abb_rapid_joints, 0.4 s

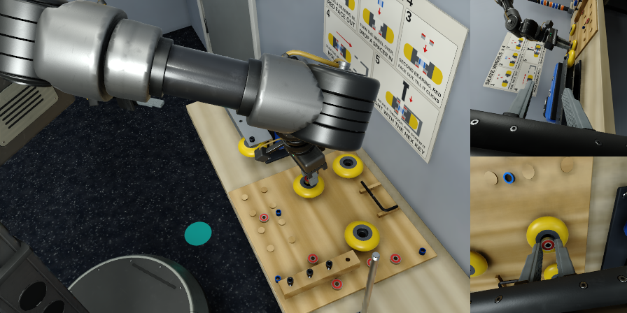R joints 51 64 -90 99 -51 -30 150, 402 -469 794, 14 -9 -99, 55 84 0, 21. L joints 47 25 -117 83 34 25 -37, 410 -40 882, 13 -99 0, 0 0 -100, 46. Torso joints 840. Camera -185 -747 1605, 52 43 -74, 51 -85 -13
T_ROB_R: MoveAbsJ [50.8,64.0,-90.4,99.4,-50.8,-30.2,149.9], vmax, fine, tool0;
T_ROB_R: g_MoveTo 20.6;
T_ROB_L: MoveAbsJ [46.5,24.6,-116.6,83.1,33.5,25.0,-37.2], vmax, fine, tool0;
T_ROB_L: g_MoveTo 45.8;
Set_torso [840.3];

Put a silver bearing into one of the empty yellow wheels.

T_ROB_R: MoveAbsJ [49.9,63.3,-90.5,98.2,-49.5,-30.2,149.0], vmax, fine, tool0;
T_ROB_R: g_MoveTo 0.0;
